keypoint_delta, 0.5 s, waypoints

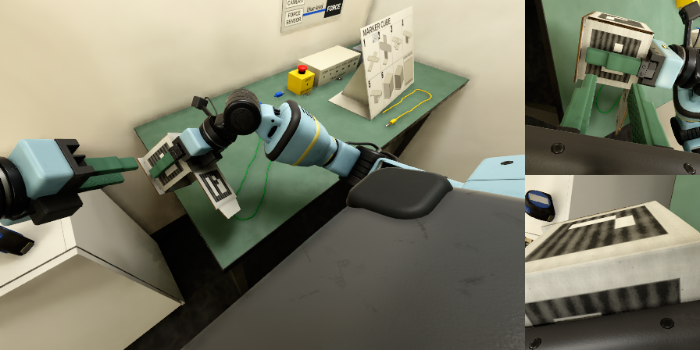R -201 352 309, -78 60 -17, 32 61 72, 92. L -227 250 213, 32 63 71, 79 -59 17, 32. Base. Camera 1231, 0 77 63, 100 0 0

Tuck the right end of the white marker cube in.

R500500500502504505498495495 L617570443497500502497499502 B500500500
